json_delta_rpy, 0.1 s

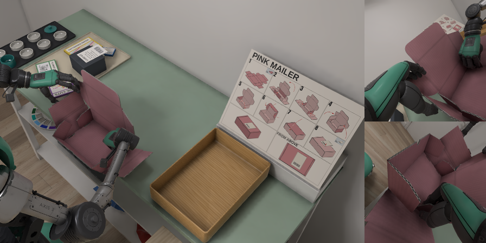R 459 -98 818, 25 1 -97, -4 100 0, 0, tips 15 36 123, 19 48 125, 4 49 122, -12 53 120, -27 48 109. L 440 140 967, 41 -31 -86, -69 52 -51, 82, tips 15 2 124, 21 -95 126, 4 -95 125, -13 -96 122, -28 -96 107. Base. Camera -13 -837 1947, 49 44 -75, 67 -74 0

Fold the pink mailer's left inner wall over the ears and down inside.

{"left": {"position": {"x": -2.0, "y": -2.4, "z": 0.9}, "rotation": {"roll": 0.0, "pitch": -0.1, "yaw": 3.3}, "grip": 0.85}}
